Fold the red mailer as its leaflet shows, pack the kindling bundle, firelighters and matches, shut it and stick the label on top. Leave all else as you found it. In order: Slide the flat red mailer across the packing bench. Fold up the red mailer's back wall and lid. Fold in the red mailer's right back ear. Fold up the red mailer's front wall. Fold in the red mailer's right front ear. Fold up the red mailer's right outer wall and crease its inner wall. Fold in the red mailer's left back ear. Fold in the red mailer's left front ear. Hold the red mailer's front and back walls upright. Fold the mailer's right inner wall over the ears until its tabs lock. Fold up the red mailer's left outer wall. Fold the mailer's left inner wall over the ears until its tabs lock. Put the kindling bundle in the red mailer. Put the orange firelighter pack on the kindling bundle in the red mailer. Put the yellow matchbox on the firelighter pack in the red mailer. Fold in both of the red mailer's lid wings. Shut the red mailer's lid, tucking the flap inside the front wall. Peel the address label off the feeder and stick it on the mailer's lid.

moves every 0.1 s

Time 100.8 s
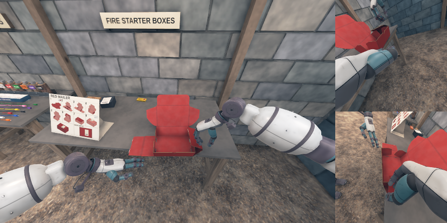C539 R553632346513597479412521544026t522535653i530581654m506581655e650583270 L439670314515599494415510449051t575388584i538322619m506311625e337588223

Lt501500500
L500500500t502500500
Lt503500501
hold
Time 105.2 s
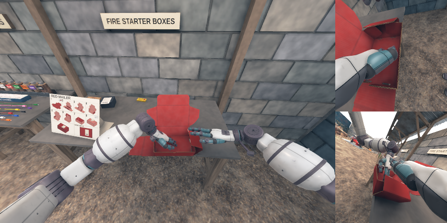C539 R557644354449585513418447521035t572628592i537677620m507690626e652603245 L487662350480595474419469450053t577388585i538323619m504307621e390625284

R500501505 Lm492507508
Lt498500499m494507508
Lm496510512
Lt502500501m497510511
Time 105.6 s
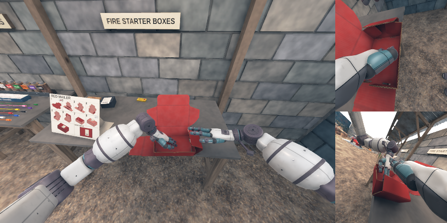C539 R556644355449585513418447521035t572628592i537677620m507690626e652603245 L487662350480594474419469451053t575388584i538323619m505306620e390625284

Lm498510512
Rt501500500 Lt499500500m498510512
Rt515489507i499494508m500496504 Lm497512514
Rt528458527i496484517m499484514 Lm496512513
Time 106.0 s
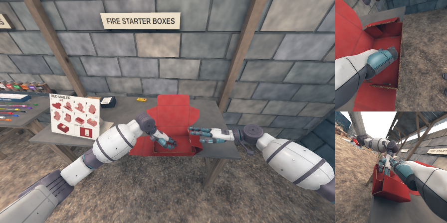C539 R556644355449585513418447521036t576626593i537676621m507689627e652603245 L487662350480594474419469450053t575388584i538323619m508306621e390625284

Rt514421549i494466528m499465523 Lt501500500m494511512
Rt471395555i494464524m499456520 Lt502500500m493511512
Rt429402538i496475515m500463514 Lt504500501m492512513
Rt437432515i498483508m500477507 Lm491513513
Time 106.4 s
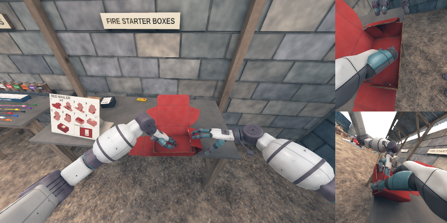C539 R556644355449585513418447521098t565523654i531639650m506644651e652603245 L487662350480594474419469450052t576388585i538323619m507307621e390625284

Rt463465499m500487503 Lt498500500m490513513
Rt489484496
Rt491499499i500493502m500494500 Lt497500499m491511512
R497500504500499501500t493506500i500491501m500493500 Lt501500500m492510511
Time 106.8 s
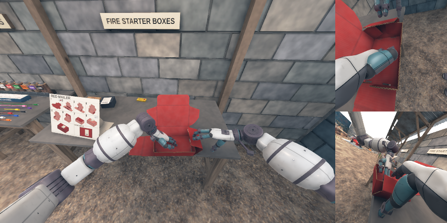C539 R556644355449585513418447521119t527488653i530629654m506631654e652603245 L487661350480594474419469450052t575387585i538323619m505307621e390625284

R495500505t495511501i500489501m500491500 Lt502500500m494509510
R495502505500499501500t498511500i500490500m500489500 Lm495509511
R498504504500499502500t499511500i500490500m500489500 Lt498500500m496509511
R499505503500499502500t500511500i500490500m500489500 Lm497510511
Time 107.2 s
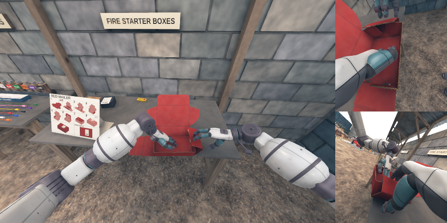C539 R555644356447584513419445519094t521502653i530614655m506618654e650605246 L487662350480594474419469450052t576387585i538323619m506306621e390625284

R499505503500499502500t500511500i500489500m500489500 Lt499501500m496512514
R498505503500499502500t500511500i500489500m500489500 Lt501500500
R499505503500499502500t500511500i500489500m500489500 Lt502500500
R499505503501499502500t500510500i500489500m500489500 Lt503500500m495512514
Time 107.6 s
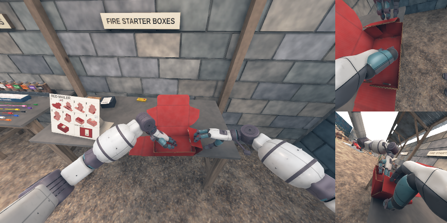C539 R554646356444582512420443518067t521515653i530601655m506604654e649607247 L487661350480594474419469450052t576388585i538323619m507307622e390625284

R499505503501498502500t500508500i500495500m500489500 Lm494512513
R498506503500498502500t500501500i500496500m500495500 Lt498500500m493511512
R499505504500499502500t500502500m500496500 Lt497500499m493509510
R499506503500499502500t500500499i500497500m500499500 Lm493510511
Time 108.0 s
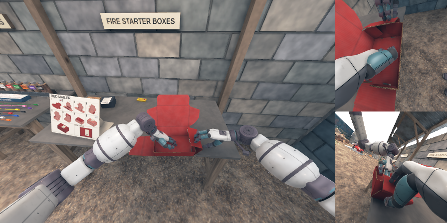C539 R553647357442580512421440515054t521521653i530595655m506595654e646610248 L487661350480594474419469450052t576388585i538323619m507307622e390625284

R499507503500499502500t501507499i500492499m500498500 Lt501500500m492511512
R499508503500499502500t501513498i500488498m500496499 Lm492512513
R498508504500499502500m500496499 Lt504500501
R495509504500498501500t499496501i500498500m500500501e495503505
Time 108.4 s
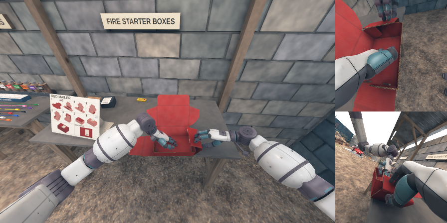C539 R552647357437577511424436513041t522532652i530594655m506592654e644612248 L487662350480594474419469450052t576388584i538323619m505307621e390625284

R492509504500498501500m500502501e495503507 Lt498500500m494512513
R489508504500498500500t499490501i500499500 Lm495512513
R486506504499497499500t500496500 Lm496512513
R485504504499496498500i500498500 Lt500501500m497512513
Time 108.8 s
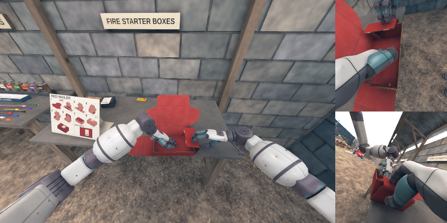C539 R549648358435575510425434511052t521523653i530594655m506596655e642614251 L487662350480594474419469450052t575387584i538323619m505307621e390625284

R486504504499496498500i500498500m499497500 Lt502500500
R487505504499496498500m499497500 Lm497512513
R488505504499496497500m499497500 Lt499500500
R489506504499496495500
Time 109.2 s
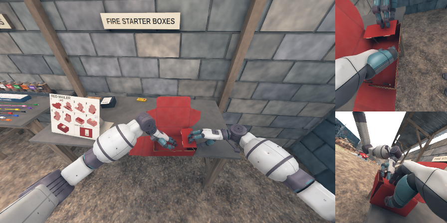C539 R543649358436577505423436506050t521523653i530592655m505594655e639615256 L487662350480594474419469450052t576388585i538323619m507307621e390625284

R490506503499497495500 Lm495512513
R492506503499498495500m500497500 Lt501500500m494512513
R493507502499498495500m501497500 Lt502500500
R496507502499498496500i500500499 Lt503500501m493512513
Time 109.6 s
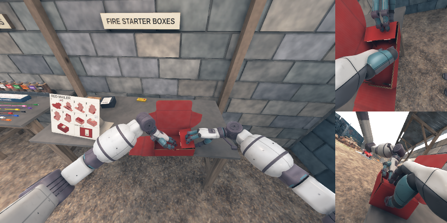C539 R539650359441581503419441503050t521522653i530592655m505594654e637614260 L487662350480594473419469450052t576388585i538323619m507307621e390625284

Lm492513513
Ri500501500 Lt501500500
Lt502500500
Lt504500500m492510511
Lm492508509
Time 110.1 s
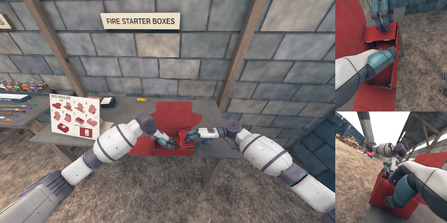C539 R539650359442581503419441502051t521522653i530593654m506594654e637614260 L487662350480594473419469450052t577387585i538323619m506307621e390625284

R498506501499500495500 Lt504500501m492506508
R494505502498499483500e508477517 Lm492505507
R491507503497498471500m500496500
R490511503498497466500
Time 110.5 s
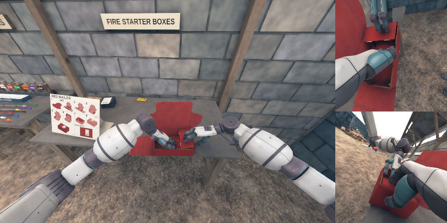C539 R538649359454589502411454502051t521522653i530593654m506595654e639606267 L487662350480594473419468450051t578386585i538323619m506306620e390625285

R492519502498498468500
R495527501497498473500 L498514501493500509500t506503501m500503503
R498534500497498478500m500498504 L498514501t512505501m501502503
R501537500497499485500m500500504 Lt513507502m501503504
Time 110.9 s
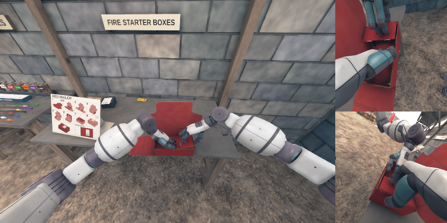C538 R536647361489599502401489498048t521522653i530592653m506589651e638597279 L487662351479594471420467449052t579386585i538323619m508304618e392625287

Rt500503500m500504504 Lt514508503m498509511
R502504505500500500500t500508499i500500501m500505503 L502504505499501500500t513508503m493509512
Rt501510499i500499501m500504503 Lt512508504m488512514
R499505505500500497500 L500503502498502504500
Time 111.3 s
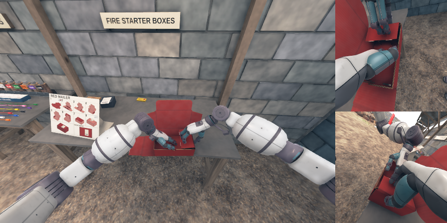C539 R536645359486599501401486498047t522524653i530592654m506591653e638597276 L487661350484595473419472448055t587391588i538322619m510310625e389625282

Rt500508499i500497500m500499501 Lt490494496m492498497
Rt499508499 Lt489492495m490498496
Rt499506499i500499500 Lt490494499m492498496
Rt499503500i500500501m500500501 L499505500t495499502m493501499
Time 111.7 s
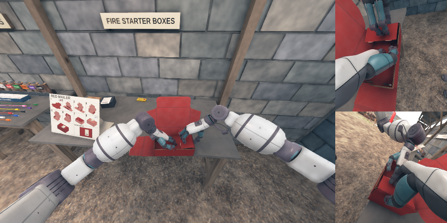C539 R536645360489599501401489498046t523524653i530591654m506592653e638596277 L487661351482594472419470450050t579386585i538323619m505308623e390625284

R501508501500500502500i500501501 Lt496500503m495503503
R502511500499501508500t498502500 Lt495498500m500506508
R504514500499501512500i500502500 Lt495496495m505504507
R504516500499501513500t499501500m499501501e500515484 Lt496495492m508504507
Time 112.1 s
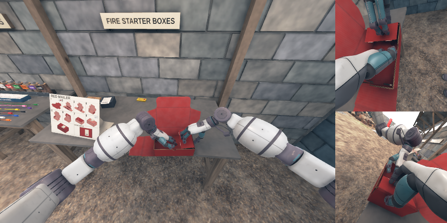C539 R536646360478597501403478499048t522524653i530592655m506592654e638600274 L487661351481594472419469449047t573383585i538323619m503308622e391625284

R504517500499501513500e499515485 L499496499m510506507
R504517500499501512500t500501500i500501500 L499483499m510509510
R503516500499500508500 L496469498497500504500m505505505
R500514500498500503500t500501500 L490458497497500505500m497499499
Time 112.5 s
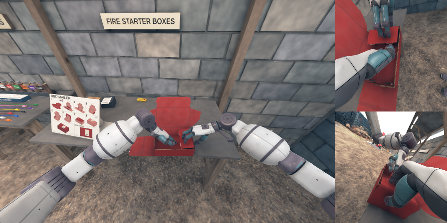C539 R537649360459591501409459499050t521524653i530594655m506595654e638606268 L486654350479593471421466449040t571380579i538323619m514315631e390623287

Ri500499500 L483455495496500505500m493496495
Rt500502500m500497501 L478456494496500504500
Rt500503500i500498500 L467465491497500502500m496497497
Rm500496501 L453478488498499499500
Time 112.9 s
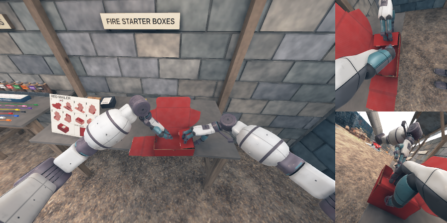C539 R537649360458591501409458499050t521524653i530594655m506595654e638606268 L479637347474591468422461451042t571380579i538322619m507312627e385615291

L442490486499499496500
Rm500496501 L439496485500499495500
L442503485500500495500
Rt500502500i500499500 L446510485500500496500
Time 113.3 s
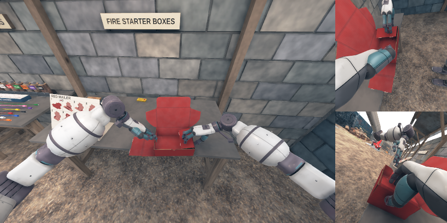C539 R537649360458591501409458499050t521524653i530593655m506595654e638606268 L453633340481593469420466450043t571380579i538322619m506310626e364608273

L450519486499501497500
Rt500501500m500497501 L454524487499501498500
L460526488499501499500
Ri500500499 L465523490500501499500
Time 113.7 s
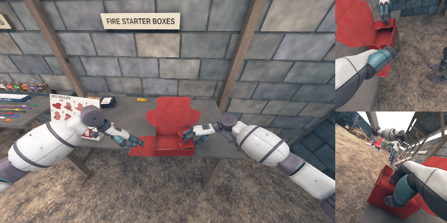C539 R537649360458591501409458499050t521524654i530594655m506595654e638606268 L434641333484594469418469451043t571380579i538323619m506310626e349600255

L478515494
L491507498
Rt500503500i500499501 L499503501
Rt501504499i500498500
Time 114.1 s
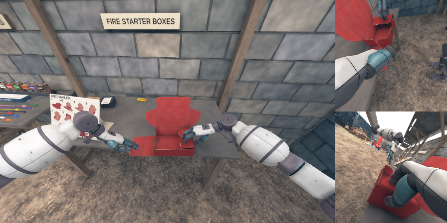C539 R537649360458591501409458499050t521524654i530594654m506595654e638606268 L428645331484594469418470451043t571380579i538323619m506310626e346597249

Ri500497500m499496500
Ri500498500
hold
Rt500505500i500497500 L499502502
Rt500506500
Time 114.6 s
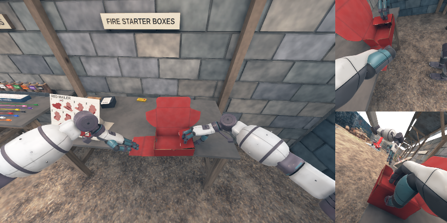C539 R537649360458591501409458499050t521524653i530593655m506595653e638607268 L428645331484594469418470451043t571380579i538323619m506310626e346597249

hold
Rt501505499
Rt501504499i500498500m500496501
Rt501503500 Lt521513508i498506507
Li496504506
Rt500504500 Lt523514507i495504505
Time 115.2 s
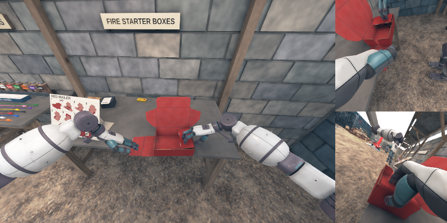C539 R537649360458591501409458499050t521524653i530593655m506596653e638606268 L428645331484594469418470451049t585388585i536326624m506310626e346597249

Lt519515504i496512511
Rt500503500 Lt519516503i499512511
L500501502t522520503i503513511
Ri500499500 Lt521523504i506514510
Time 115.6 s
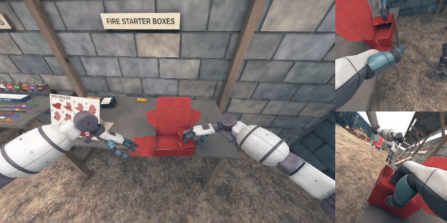C539 R537649360458591501409458499050t521524654i530594655m506596653e638606268 L428645331484594469418470452062t609407590i534338635m506310626e346597249

Rt500502500 Lt518528507i507515509
Rm500497501 L500501501t514531509i507515508
Lt510534509i503515507
Rt500501500 Lt507535508i501515506
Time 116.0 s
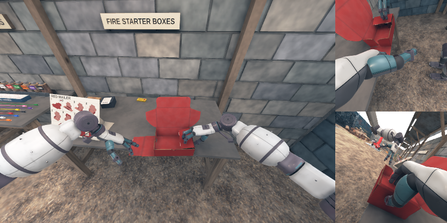C539 R537649360458591501409458499050t521524654i530594655m506596653e638606268 L428645331484594469418470452088t629442599i542357646m506310626e346597249

Lt504536506i498515506
Lt501536503i498515505
L502502503499498498500t499535500i498516504
L509504509497492491500t497535497i498516503
